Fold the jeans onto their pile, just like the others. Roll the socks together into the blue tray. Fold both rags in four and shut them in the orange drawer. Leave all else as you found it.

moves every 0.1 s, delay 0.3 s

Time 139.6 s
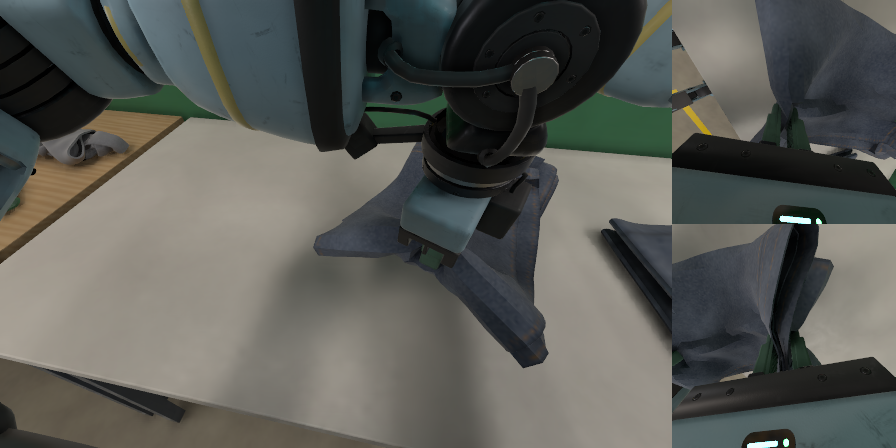C544 R558558352490598485554518582017e583523287 L530559304510598515554482582010e449508307 E510545

hold
hold
hold
hold
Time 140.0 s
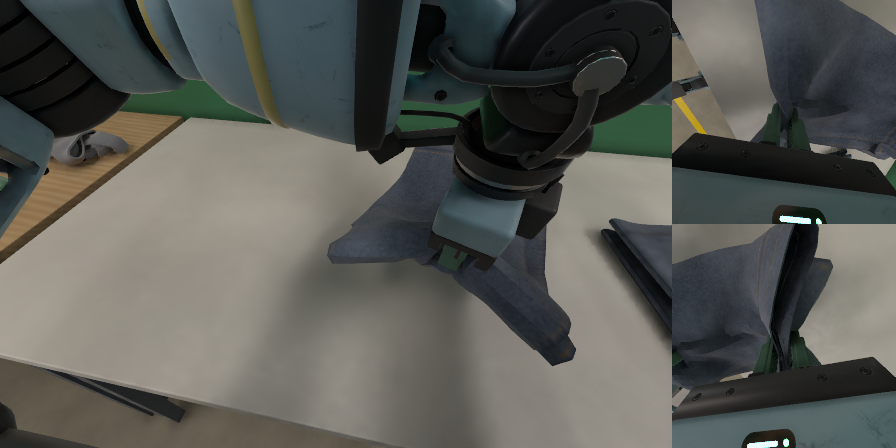C544 R558558352491598485552518584017e582523288 L533559303509598515552482584010e452508306 E510545

hold
B500499501
B499497501
B498494502
B497492503
B497490504
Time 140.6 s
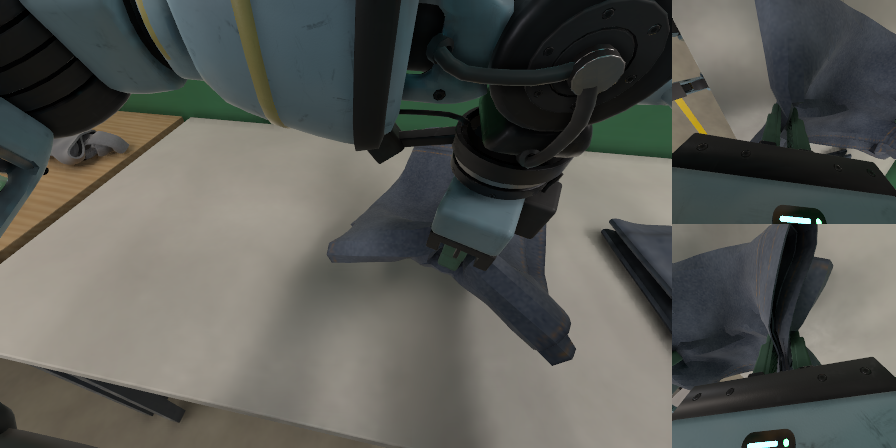C544 R559558352491598485552518584017e582523288 L533559303509598515552482584010e452508306 E510545

B497488504
B496486505
B496484506
B495481507
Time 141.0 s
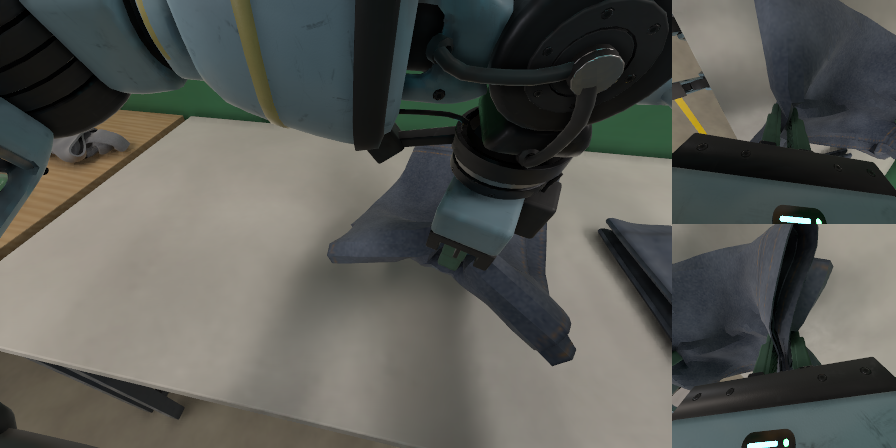C544 R558558352491598485552518584017e583523288 L533559303509598515552482584010e453508305 E510545

R500498500 B494480507
B494478508
B494476509
B493474510
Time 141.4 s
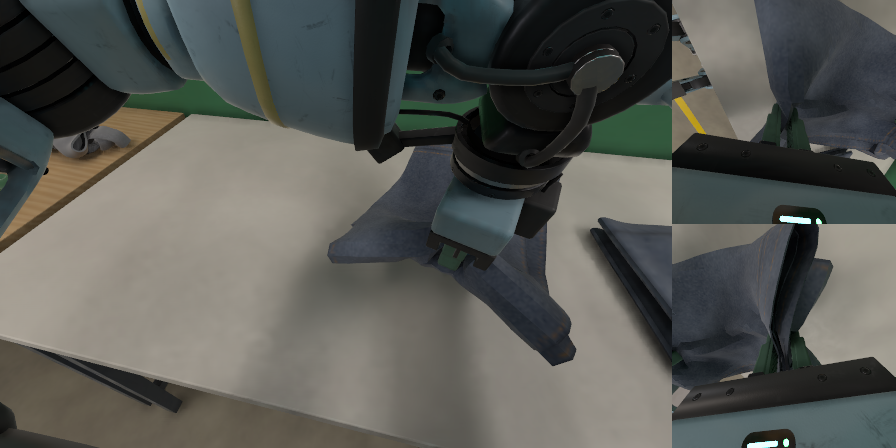C544 R559558352491598485552518584017e583523287 L533559303509598515552482584010e453508305 E510545

B492473510
B492472510
B492470511
B491468512
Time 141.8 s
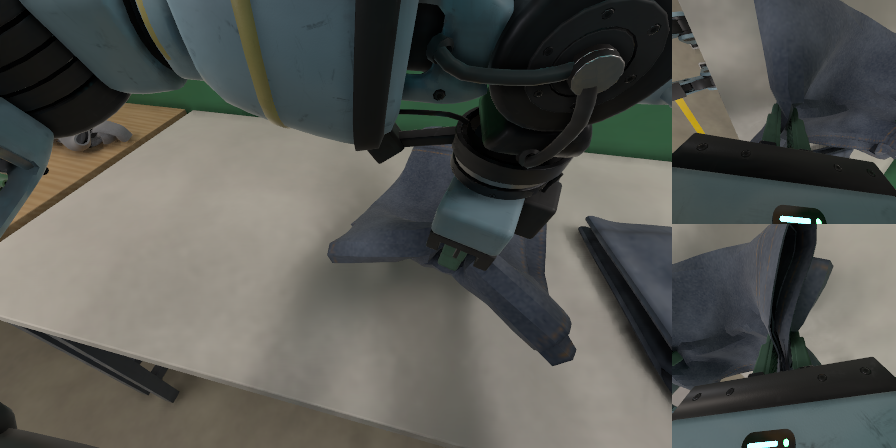C544 R558558352491598485552518584017e583523287 L533559303509598515552482584010e453508305 E510545

B491467512
B491466512
B490465513
B490463514
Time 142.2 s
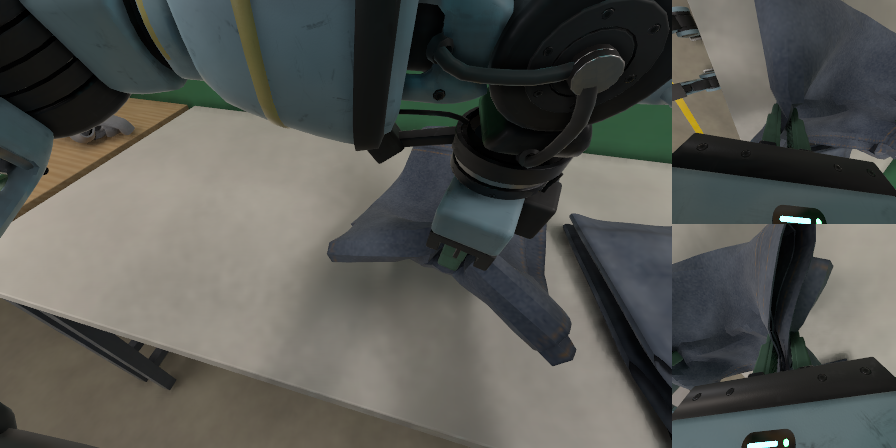C544 R558558352491598485552518584017e583523287 L533559303509598515552482584010e453508305 E510545

B490462514
B490462514
B489461514
B489460514
